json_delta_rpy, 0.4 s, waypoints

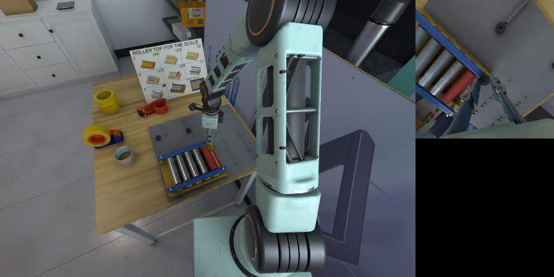R 478 94 85, 1 1 -100, 98 -19 1, 27. Camera -7 131 734, 59 -3 -80, -6 -100 0

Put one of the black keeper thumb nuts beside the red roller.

{"arm": {"position": {"x": -4.7, "y": -2.3, "z": -1.1}, "rotation": {"roll": -0.6, "pitch": 0.3, "yaw": -55.5}, "grip": 0.17}}
